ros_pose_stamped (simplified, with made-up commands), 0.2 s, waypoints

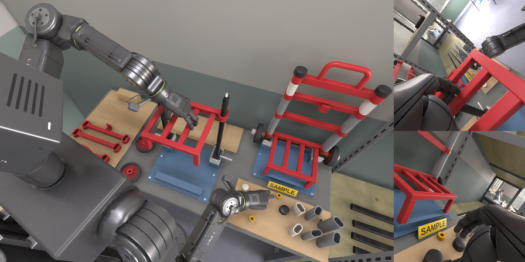R 403 -394 101, 40 -15 -90, 50 -79 35, 43, tips 13 11 105, 20 67 106, 6 67 105, -8 34 55, -18 33 50. L 379 -71 356, 13 2 -99, -19 98 -1, 69, tips 12 2 105, 20 -79 106, 5 -79 106, -9 -36 47, -18 -36 43. Base. Camera 71 -330 890, 47 31 -83, 54 -84 0
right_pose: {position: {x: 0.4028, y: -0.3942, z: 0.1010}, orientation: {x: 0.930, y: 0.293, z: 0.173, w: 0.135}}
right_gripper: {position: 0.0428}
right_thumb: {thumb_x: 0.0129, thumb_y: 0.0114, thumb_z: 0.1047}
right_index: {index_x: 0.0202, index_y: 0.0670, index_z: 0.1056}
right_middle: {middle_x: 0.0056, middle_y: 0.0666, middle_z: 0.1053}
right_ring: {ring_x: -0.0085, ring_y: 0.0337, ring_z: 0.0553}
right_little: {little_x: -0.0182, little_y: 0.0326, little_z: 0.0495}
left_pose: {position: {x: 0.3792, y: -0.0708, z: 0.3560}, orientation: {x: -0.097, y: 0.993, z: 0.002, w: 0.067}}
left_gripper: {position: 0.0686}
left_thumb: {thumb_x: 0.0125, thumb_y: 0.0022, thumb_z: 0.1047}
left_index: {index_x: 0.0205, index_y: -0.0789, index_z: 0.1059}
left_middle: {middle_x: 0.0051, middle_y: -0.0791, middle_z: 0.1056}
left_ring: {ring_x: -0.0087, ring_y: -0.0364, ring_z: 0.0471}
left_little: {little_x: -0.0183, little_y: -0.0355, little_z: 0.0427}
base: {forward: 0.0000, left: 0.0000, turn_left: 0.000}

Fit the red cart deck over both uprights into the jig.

right_pose: {position: {x: 0.4025, y: -0.3943, z: 0.1010}, orientation: {x: 0.930, y: 0.294, z: 0.173, w: 0.135}}
right_gripper: {position: 0.0431}
right_thumb: {thumb_x: 0.0127, thumb_y: 0.0115, thumb_z: 0.1047}
right_index: {index_x: 0.0202, index_y: 0.0671, index_z: 0.1056}
right_ring: {ring_x: -0.0086, ring_y: 0.0338, ring_z: 0.0546}
right_little: {little_x: -0.0176, little_y: 0.0328, little_z: 0.0487}
left_pose: {position: {x: 0.3779, y: -0.0703, z: 0.2571}, orientation: {x: -0.097, y: 0.993, z: 0.002, w: 0.068}}
left_gripper: {position: 0.0536}
left_thumb: {thumb_x: 0.0136, thumb_y: -0.0286, thumb_z: 0.1037}
left_index: {index_x: 0.0194, index_y: -0.0616, index_z: 0.1064}
left_middle: {middle_x: 0.0052, middle_y: -0.0644, middle_z: 0.1038}
left_ring: {ring_x: -0.0088, ring_y: -0.0366, ring_z: 0.0470}
left_little: {little_x: -0.0180, little_y: -0.0355, little_z: 0.0426}
base: {forward: 0.0000, left: -0.0002, turn_left: 0.000}
